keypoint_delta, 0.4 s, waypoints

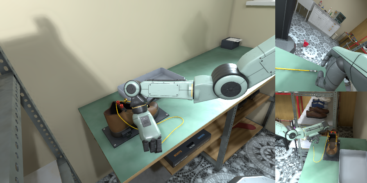R -11 589 460, -4 100 -1, 32 1 -95, 8, tips 22 37 128, 23 76 131, 8 53 89, -13 49 79. Base. Camera 622, -7 55 84, 99 13 0

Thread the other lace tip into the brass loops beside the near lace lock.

R521532521496501494505501498t500500500i500500500m500500500r500500500
